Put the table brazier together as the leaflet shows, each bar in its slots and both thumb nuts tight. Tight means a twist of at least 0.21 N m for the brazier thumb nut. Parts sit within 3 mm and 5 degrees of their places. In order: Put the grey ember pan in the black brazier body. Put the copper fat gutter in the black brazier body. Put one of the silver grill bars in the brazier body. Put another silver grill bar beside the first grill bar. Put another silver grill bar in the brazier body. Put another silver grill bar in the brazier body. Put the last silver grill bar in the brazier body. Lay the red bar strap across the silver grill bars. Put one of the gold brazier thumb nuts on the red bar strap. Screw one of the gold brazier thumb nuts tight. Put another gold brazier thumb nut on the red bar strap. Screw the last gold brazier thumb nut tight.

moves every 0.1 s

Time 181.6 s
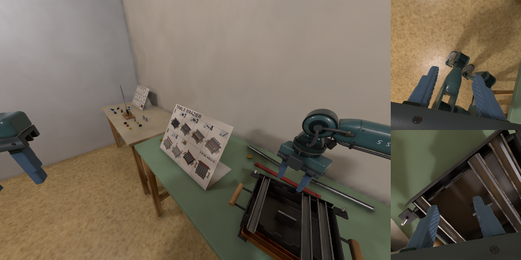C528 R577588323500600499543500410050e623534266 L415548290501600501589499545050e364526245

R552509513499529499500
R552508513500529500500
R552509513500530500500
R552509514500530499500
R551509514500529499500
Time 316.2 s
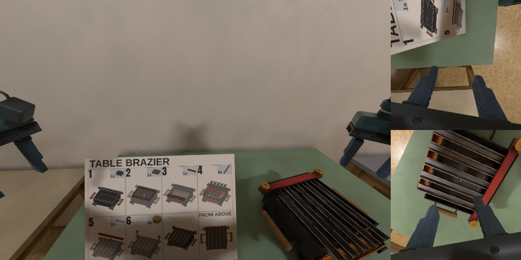C528 R596557306501600500423500563051e629534248 L415548291500600500477501403050e365525246

R495506492500500500500
R497505495
hold
hold
hold
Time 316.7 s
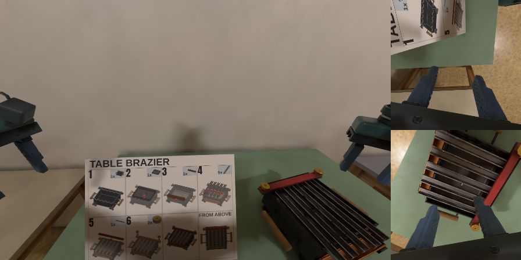C528 R595558304501600501423500564051e629536247 L415548292500600500477501403050e365525246

hold
hold
hold
hold
hold
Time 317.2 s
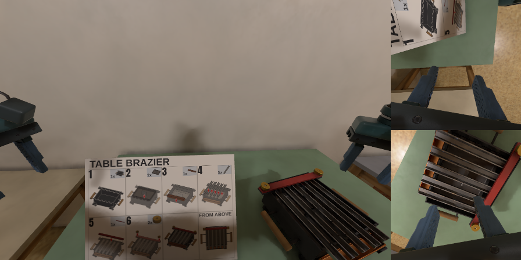C528 R595558305501600500423500563051e629536247 L415548291500600500477501403050e365525246

done
